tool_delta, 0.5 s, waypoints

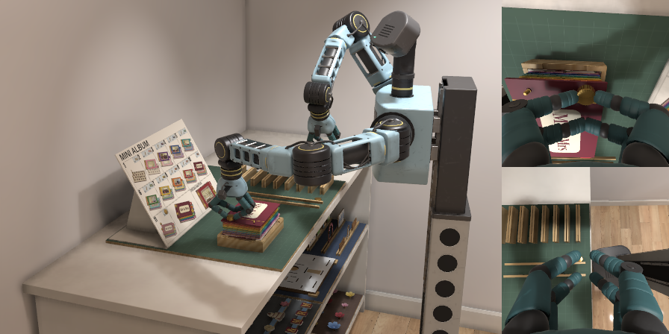R 234 640 2125, 17 88 45, 93 0 -36, 11, tips 19 -13 130, 19 14 131, -19 14 131, -19 -14 131. L -53 767 1830, 2 100 8, -95 0 32, 15, tips 19 16 108, 19 -15 108, -19 -5 103, -19 5 103. Base. Camera 1669, 0 32 95, 100 0 0

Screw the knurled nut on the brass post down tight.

R500500500500500500500i500500500m500499500r500501500 L501495499503500526485t500486491i500520484m500509494r500491494 B500500500
